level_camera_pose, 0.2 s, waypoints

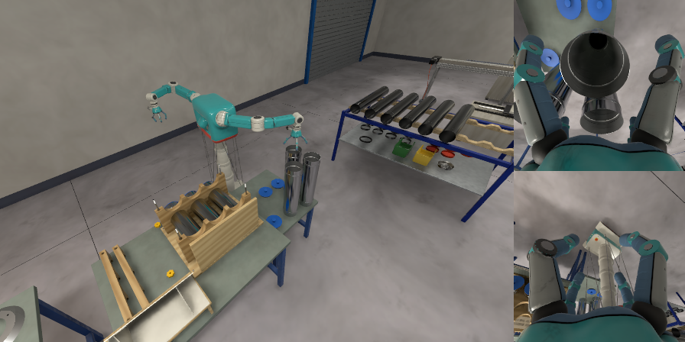R -952 881 1874, 6 100 -2, 89 -4 45, 76, tips 0 -44 123, 44 0 123, 0 44 123, -44 0 123. L 259 913 1415, 0 100 0, 2 0 100, 126, tips 0 87 114, 86 0 114, 0 -86 115, -87 0 115. Base. Camera 1464, -3 64 77, 100 4 0
R262720718506600498589496545076t500500500i500500500m500500500r500500500 L565728604500600500502500600126t500500500i500500500m500500500r500500500 B500500500

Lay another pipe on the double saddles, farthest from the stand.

R262720719505600498589496545076t500499500i501500500 L565729604500600500502500600126t500500501 B500500501
